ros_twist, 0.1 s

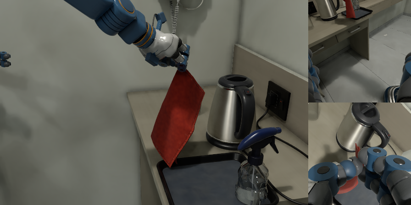R 585 -556 1035, 73 -32 -61, -13 -93 33, 0, tips 0 -8 112, 15 7 114, -15 8 115. L 437 94 963, 7 -96 -25, -100 -6 -4, 115, tips 0 72 116, 15 -71 117, -15 -71 117. Camera -122 -954 1261, 77 51 -39, 55 -83 -1

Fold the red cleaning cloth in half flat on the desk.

right_twist: {linear: {x: 0.104, y: 0.072, z: 0.019}, angular: {x: -0.19, y: 0.10, z: 0.37}}
right_gripper: {position: 0.000}
right_thumb: {thumb_x: 0.000, thumb_y: 0.000, thumb_z: 0.000}
right_index: {index_x: 0.000, index_y: 0.000, index_z: 0.000}
right_middle: {middle_x: 0.000, middle_y: 0.000, middle_z: 0.000}
left_twist: {linear: {x: 0.000, y: 0.000, z: 0.000}, angular: {x: 0.00, y: 0.00, z: 0.00}}
left_gripper: {position: 0.115}
left_thumb: {thumb_x: 0.000, thumb_y: 0.000, thumb_z: 0.000}
left_index: {index_x: 0.000, index_y: 0.000, index_z: 0.000}
left_middle: {middle_x: 0.000, middle_y: 0.000, middle_z: 0.000}
